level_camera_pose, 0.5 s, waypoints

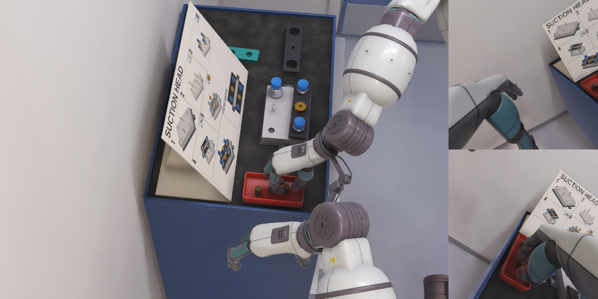R 131 1489 864, -3 100 1, -99 -3 12, 15, tips 21 40 153, 34 75 155, 9 75 154. L 75 1349 602, 0 100 0, 100 0 -8, 119, tips 22 14 152, 30 -130 154, 6 -130 154. Base. Camera 2489, -1 84 55, 100 2 0
R533872466497600501401497512015t500500500i500500500m500500500 L519837400500600500600500492119t500500500i500500500m500500500 B500500500

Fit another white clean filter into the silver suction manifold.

R532859480497600501401497512020t500498500i500503500m500503500
